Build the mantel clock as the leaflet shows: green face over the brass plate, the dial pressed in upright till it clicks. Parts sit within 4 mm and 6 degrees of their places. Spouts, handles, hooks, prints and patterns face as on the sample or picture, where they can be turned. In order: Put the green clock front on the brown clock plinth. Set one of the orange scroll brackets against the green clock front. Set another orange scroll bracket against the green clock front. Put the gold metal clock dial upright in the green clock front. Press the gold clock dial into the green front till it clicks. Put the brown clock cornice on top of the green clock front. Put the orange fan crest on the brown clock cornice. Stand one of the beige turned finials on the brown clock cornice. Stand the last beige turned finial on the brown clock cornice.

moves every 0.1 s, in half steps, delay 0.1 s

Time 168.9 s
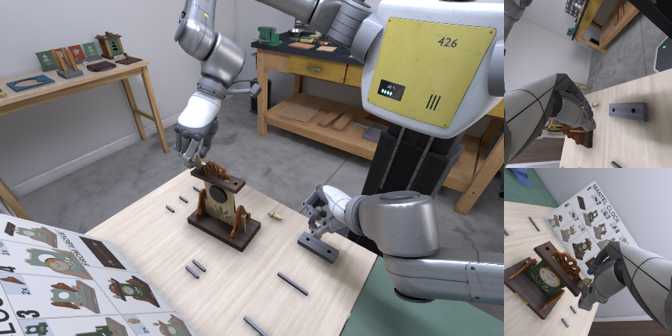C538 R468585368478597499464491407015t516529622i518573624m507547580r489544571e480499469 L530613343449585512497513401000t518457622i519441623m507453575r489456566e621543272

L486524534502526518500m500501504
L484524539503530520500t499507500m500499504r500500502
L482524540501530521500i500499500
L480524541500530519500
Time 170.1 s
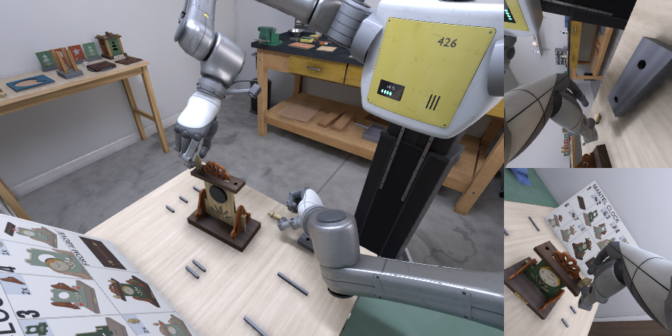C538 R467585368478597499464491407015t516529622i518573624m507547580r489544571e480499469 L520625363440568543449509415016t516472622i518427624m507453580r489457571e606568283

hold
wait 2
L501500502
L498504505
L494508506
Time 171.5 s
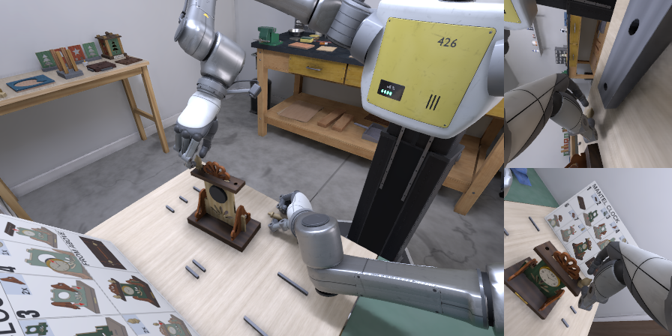C538 R467585368478597499464491407015t516529622i518573624m507547580r489544571e480499469 L515632366440568543449509415016t516472622i518427624m507453580r489457571e601573287

hold
L501500502
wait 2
Lt500500501
Lt500499501i500502500
Lt501496501i501505500
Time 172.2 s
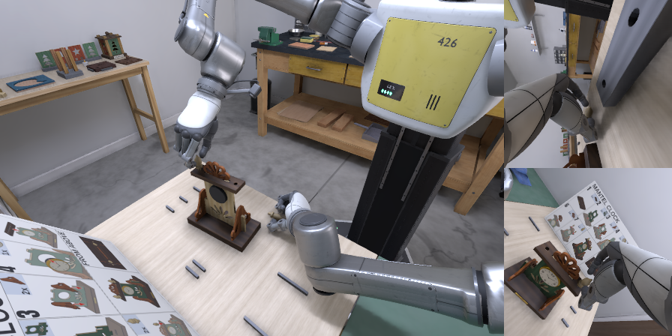C538 R468585368478597499464491407015t516529622i518573624m507547580r489544571e480499469 L514632367440568543449509414015t516471622i518427624m507453580r489457571e601573288

L501502502t501495500i501505500
L503502501t501495500i501505500
Lt501495500i500505500
Lt501495500i500505500
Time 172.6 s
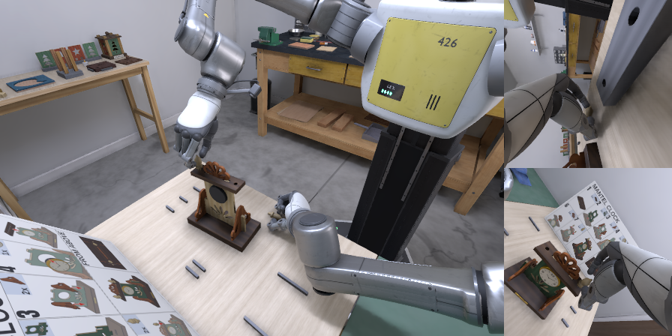C538 R467585368478597499464491407015t516529622i518573624m507547580r489544571e480499469 L514632367440568543449509414009t517468622i519434624m507453580r489457571e601573288

Lt501495500i500505500
Lt501495500i501505500
Lt500499500i500501500
Lt501492497i502508495m500500498r500500499
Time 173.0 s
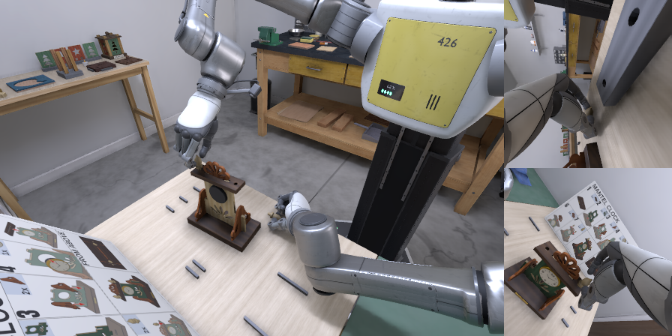C538 R468585368478597499464491407015t516529622i518573624m507547580r489544571e480499469 L514632367440568543449509414005t517466623i519437625m507453580r489457571e601573288

Lt502484494i503515491m500500496r500500497
Lt502478491i504520488
Lt502479492i503518490m500500497r500500497
Lt502480493m500500497r500500497
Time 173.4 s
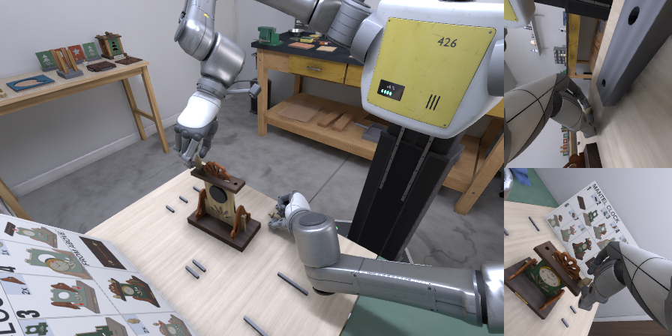C538 R467585368478597499464491407015t516529622i518573624m507547580r489544571e480499469 L514632367440568543449509414002t517465621i519439623m507453576r489457568e601573288

Lt502480492m500500497r500500497
Lt502480492m500500497r500500497
Lt502480492m500500497r500499497
Lt502480493m500500497r500499497
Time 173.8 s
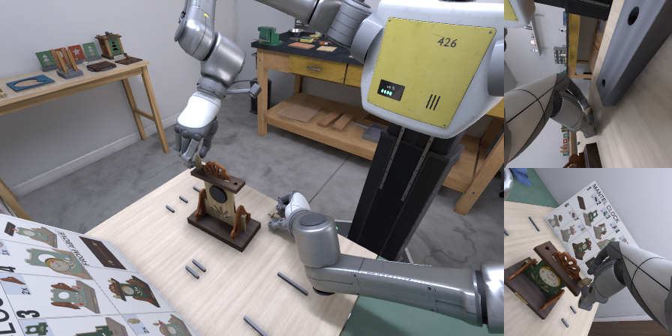C538 R467585368478597499464491407015t516529622i518573624m507547580r489544571e480499469 L514632367440568543449509415002t517464621i519439623m507452572r489456564e601573288

L504498501t502480493m500500497r500499497
R503500501 L504496501t502480493m500500497
R503502501 L502492499t502480492m500499497r500499498
R503502501 L502484499t501485495i502513493
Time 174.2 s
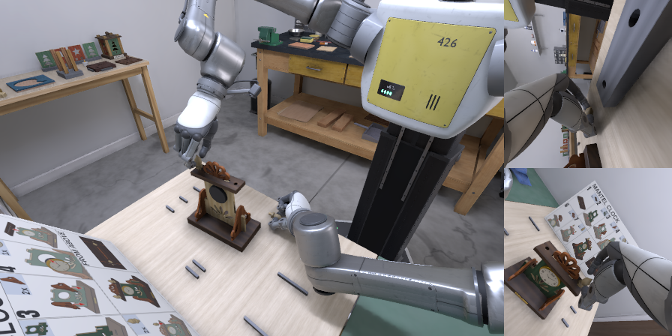C538 R467585368478597499464491407015t516529622i518573624m507547580r489544571e480499469 L514632367440568543449509415002t517464622i519439623m507452569r489455561e601573287

R503502501 L502476499501498497500t501491497i502508496m500499498r500499499
R503502501 L504468499504492494500t501491498r500498499
R503502501 L506460498507486491500t501491498i502508497
L507454495513480487500t501491497m500500501
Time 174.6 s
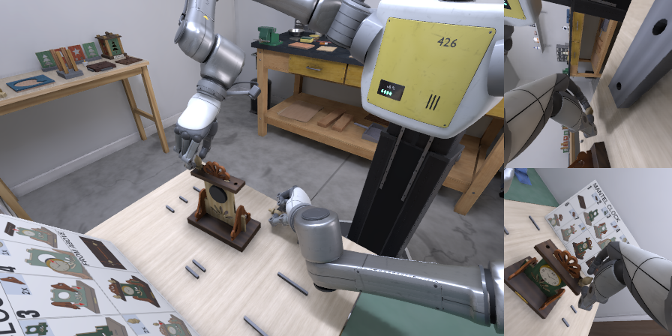C538 R467586368478597499464491407015t516529622i518573624m507547580r489544571e480499469 L514626367441569541454513412004t517465622i520438623m507451567r489453560e602570285

L506450494516476484500
L504450494517472481500t501490496i501510495
L502450493517470481500t501491497i501509496
L501452491517470481500t501490497i501510495
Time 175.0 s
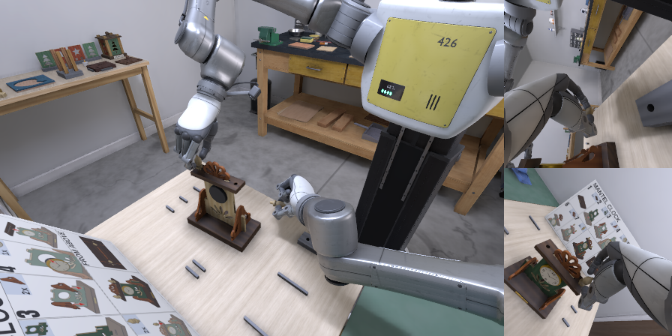C538 R467586368478597499464491407015t516529622i518573624m507547580r489544571e480499469 L515616365442572538474528407004t517464622i519438624m507451568r489453560e607566282

L501454491519470483500t501491498i501509496
L499458492519468483500t501491497
L497460492518468483500t501490496i502510495
L495460493518470485500t501491497i502508496
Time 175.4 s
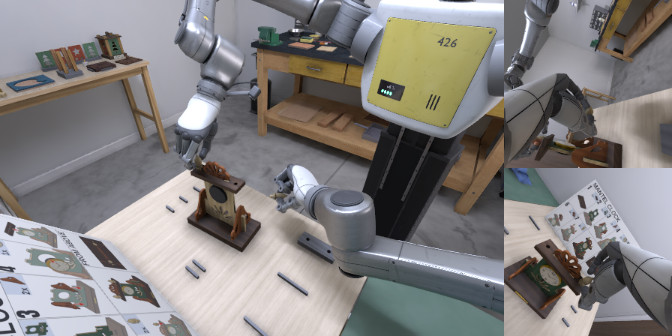C538 R467586368478597499464491407015t516529622i518573624m507547580r489544571e480499469 L514607363444575534500542409004t517464622i519438624m507451568r489453560e612563279

L494460494518470485500t501491497
L493462492520468485500t501490497i501510495
L491464493519468487500t501491497i501509496
L492468494519468487500t501490497i501510495
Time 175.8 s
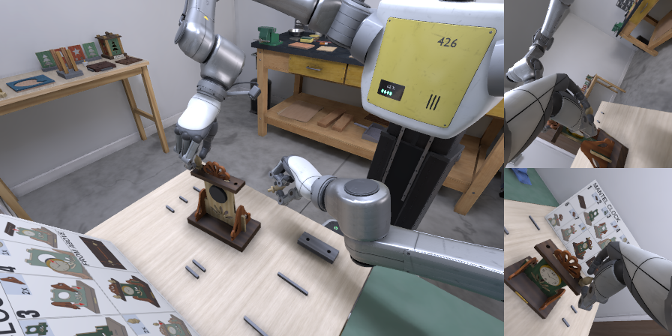C538 R467586368478597499464491407015t516529622i518573624m507547580r489544571e480499469 L512600361445577532525552418004t517464622i519438623m507451568r489453560e615561277

L491468493519468487500t501488496i502511494
L491468493521470486500t502486495i503513493
L489470493521470488500t502484494i503515492
L489472493519468489500t501489496i501510495m500500499
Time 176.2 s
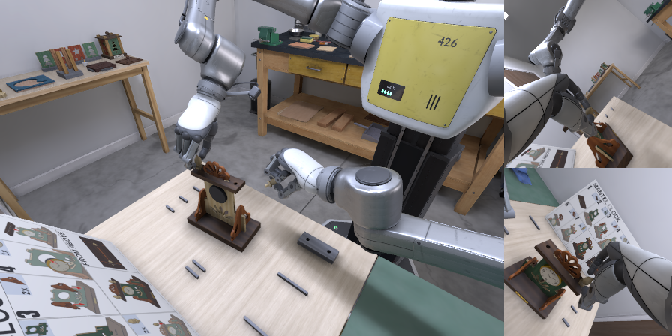C538 R467586368478597499464491407015t516529622i518573624m507547580r489544571e480499469 L510593360446578532547559434003t517464622i520438623m507451568r489453560e617559276

L489474493519468489500t501491497i500509496
L488476496519468489500t501488496i502511495
L488478496521468488500t502486495i503513493
L487478494521468488500t502484494i503515492m500500501
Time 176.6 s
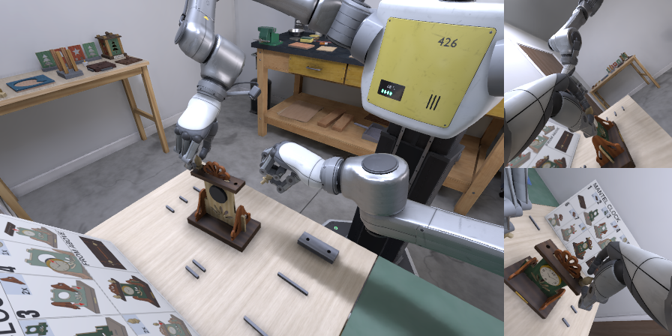C538 R467586368478597499464491407015t516529622i518573624m507547580r489544571e480499469 L507589358446578530565562456003t517464622i519438623m507451567r489453560e617559276

L487478494521470488500t502482493i503517490
L486478496519470489500t502484494i502515492
L486480496521468488500t502486495i502514493
L486482496521468488500t502485495i502515492
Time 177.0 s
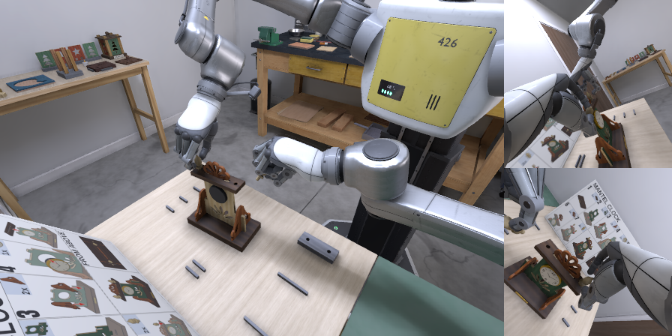C538 R467586368478597499464491407015t516529622i518573624m507547580r489544571e480499469 L504585357446578531577561482003t517464622i520438623m507451568r489453560e615561277

L486484496521470488500t502482493i503517490
L486486496521470488500t502481492i501519489e476508510
L486488496521470488500t503481492e474508511
L486486496522468490500t502483494i502517491e473510514
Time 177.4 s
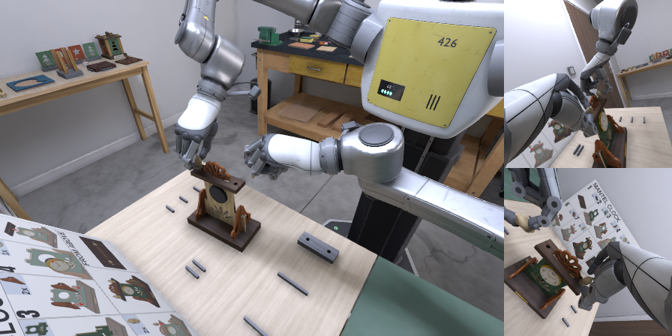C538 R467586368478597499464491407015t516529622i518573624m507547580r489544571e480499469 L500582356446578532584554509002t517463621i519438623m507451568r489453560e610562279

L487488498522470490500t503481493i504518490e472514516
L486490496523470488500t503481492
L486492496523470488500t503481492
L486490496523470488500t503481492
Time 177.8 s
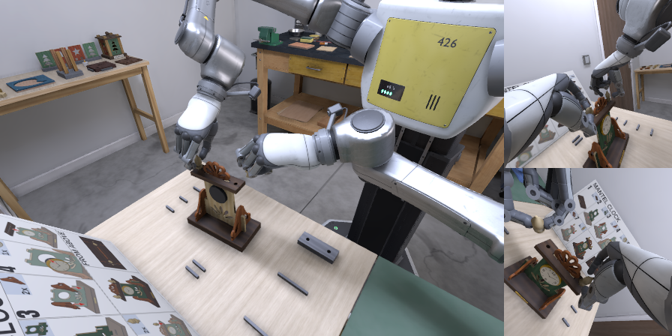C538 R467586368478597499464491407015t516529622i518573624m507547580r489544571e480499469 L497580355446577533583543535002t517463621i519438623m507451568r489453560e605565282

L487494498523470488500
L487494500524472490500
L487496500524472490500
L487496498523470488500t502483494i503517491e467508522
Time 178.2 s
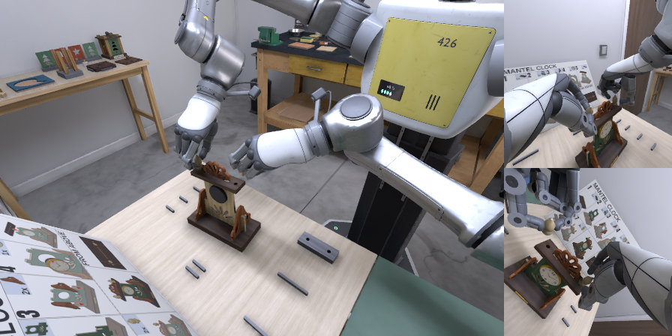C538 R467586368478597499464491407015t516529622i518573624m507547580r489544571e480499469 L493579355445576536577528558002t517463621i519438623m507451568r489453560e598569287

L487498498523472488500t502486495i503514493e465504523
L487498500524472490500t502488496i502512494m500500499e468508524
L489502499524474490500t502489497
L492504501520478491500t502491497i500510495
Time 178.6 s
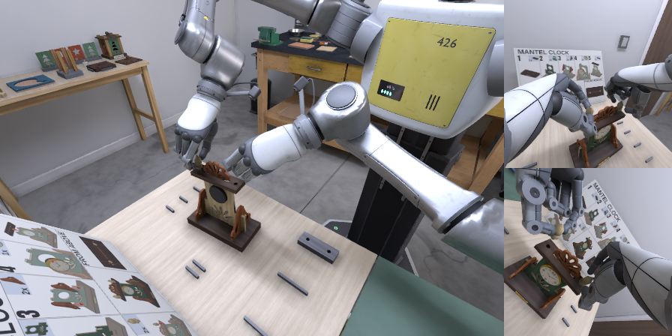C538 R467586368478597499464491407015t516529622i518573624m507547580r489544571e480499469 L490579354444574538565510575003t517464622i520438624m507451567r489453560e592570291

L496512499514484493500t502492497i500508496
L499512498507490495500
L502510499t502491497
L503504501502498499500m500500501
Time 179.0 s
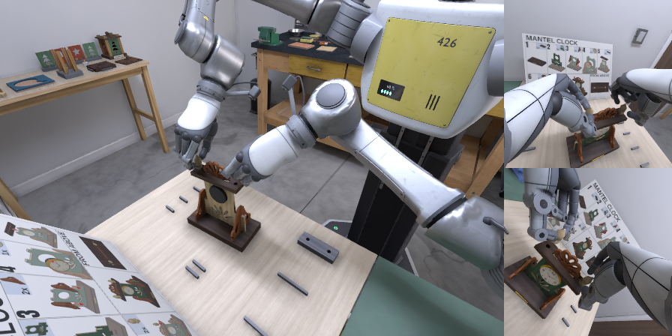C538 R467586368478597499464491407015t516529622i518573624m507547580r489544571e480499469 L489582354444573539559502581003t517464622i519438623m507451567r489453560e590573294

hold
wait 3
L504498499
R504498499 L505498496
hold
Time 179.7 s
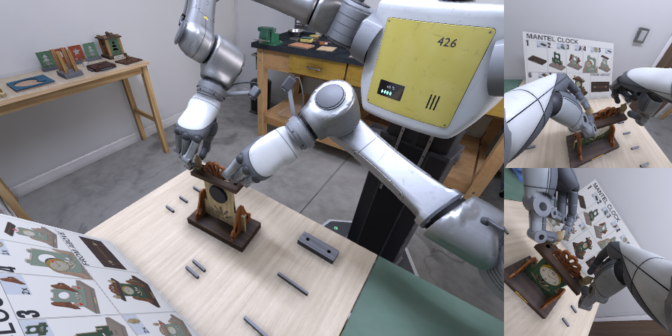C538 R467586368478597499464491407015t516529622i518573624m507547580r489544571e480499469 L489582354444573539558501581003t517464622i519438623m507451568r489453560e590573294

hold
R504498499
hold
Rt500502500i500498500
Rt501505500i501495500 L503500501
R503500501503498501500 L504502501
Rt501505500i501495500 L504506499
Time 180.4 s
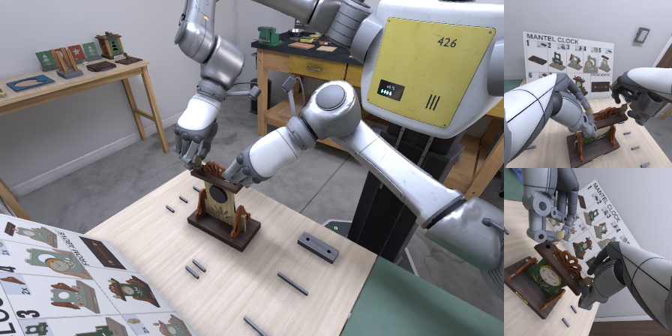C538 R467586368478597499464491407011t517531622i518570624m507547580r489544571e480499469 L489583354444573539558501581003t517464622i519438623m507451568r489453560e591574294

Rt501505500i500495500 L504508499501500502500
R504498499t501505500i500495500 L502510499
Rt501505500i500495500 L502510499
Rt500503499i500496498 L504508499
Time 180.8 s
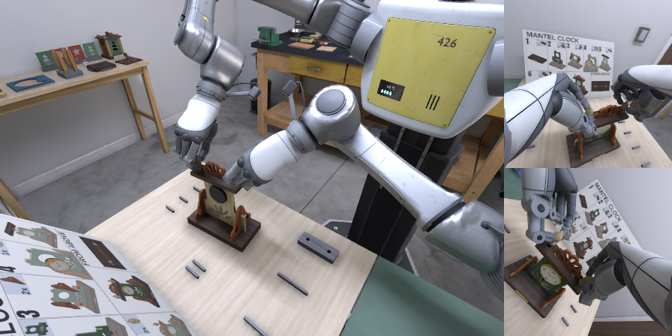C538 R467586368477597500465492407004t517536622i518565624m507547580r489544571e480499469 L489585354443572539558502581003t517464622i519438623m507451568r489453560e592575294

R504500499t501511496i502489494m500500498r500500498 L504508499
R504504499t502518492i504482489m500500496r500500497 L504508499501500502500
R504506499t502520491i504481489r500500497 L504510499
R504510501t502520492i503481490m500500497r500500497 L504510501
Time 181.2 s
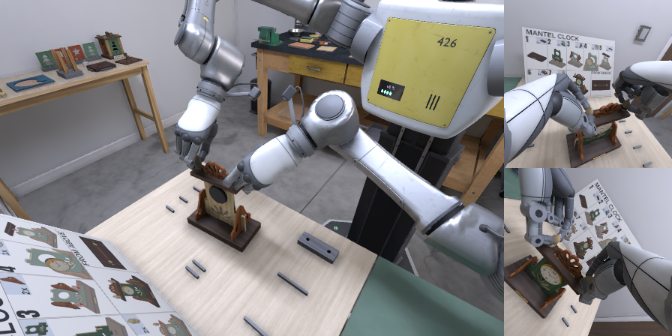C538 R467587368477597500465492407001t518538622i520564623m507547578r489544569e480499468 L489586354443572539558502581003t517464622i519438623m507451568r489453560e592577295

R504512501t501519493m500500497r500500497 L504512501501500502500t502489497i502510495e506504498
R502514499t502519493m500500497r500500497 L503514501t502487496i502512494
R500516500t502519494m500500497r500501497 L500516500t503486495i503514493
Rt502519494m500500497r500501497 L498514501t502484494i503516492
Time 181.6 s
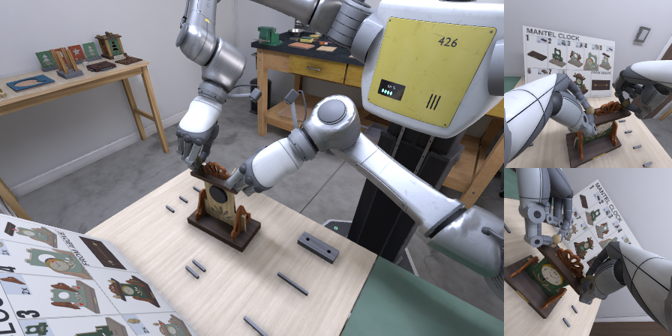C538 R468588368477597500465492407000t518538620i519563622m507547573r489544565e479501468 L490588354442571540558503581003t517463621i519438623m507451568r489453560e594578294

Rt501516494i503487493m500500497r500501497 L498514501t503482494i504518491
Rt501514495i503488494m500500497r500501497 Lt503481494i503519490
Rt499493504i499506505m499500509r500499509 Lt503481494
Ri499502505 Lt503482493
